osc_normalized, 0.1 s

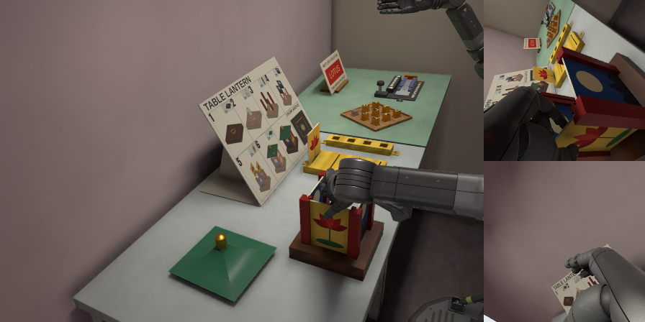R 442 -250 493, 16 99 2, 99 -17 3, 96, tips 15 -12 123, 21 106 124, 4 106 125, -13 107 122, -28 104 102. L 431 438 156, 48 -7 -87, -2 100 -10, 10, tips 15 -29 125, 15 -65 126, 6 -44 72, -10 -41 65, -22 -40 58. Base. Camera 199 1169 725, 46 -74 -49, -87 -48 -9

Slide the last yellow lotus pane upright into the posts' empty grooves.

[0.002, 0.002, 0.000, 0.000, 0.000, 0.000, -1.00, 0.000, 0.000, 0.000, 0.000, 0.000, 0.000, 0.000, 0.000, 0.000, 0.000, 0.000, 0.000, 0.000, 0.000, 0.000, 0.005, -0.009, 0.087, 0.000, 0.000, 0.040, 0.79, 0.000, 0.000, 0.000, 0.000, 0.000, 0.000, 0.000, 0.000, 0.000, 0.000, 0.006, 0.001, 0.000, 0.000, 0.000, 0.000, 0.000, 0.000]
